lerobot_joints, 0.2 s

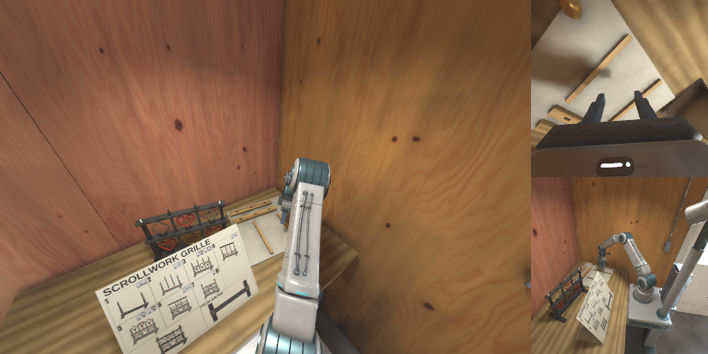R joints 50 49 11 82 -1 60 -85, 490 -357 115, -4 23 -97, -68 70 19, 53. Torso joints 597. Base. Camera -3 99 790, 69 -48 -54, -57 -82 0
{"j1.pos": 50.1, "j2.pos": 48.9, "j3.pos": 11.5, "j4.pos": 82.3, "j5.pos": -0.6, "j6.pos": 60.2, "j7.pos": -84.8, "grip.pos": 48, "t1.pos": 596.8, "forward.pos": 0.0, "left.pos": 0.0, "turn_left.pos": 0.0}

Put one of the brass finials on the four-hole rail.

{"j1.pos": 47.9, "j2.pos": 50.2, "j3.pos": 0.7, "j4.pos": 81.1, "j5.pos": 6.1, "j6.pos": 56.5, "j7.pos": -91.7, "grip.pos": 48, "t1.pos": 596.7, "forward.pos": 0.0, "left.pos": 0.0, "turn_left.pos": 0.0}
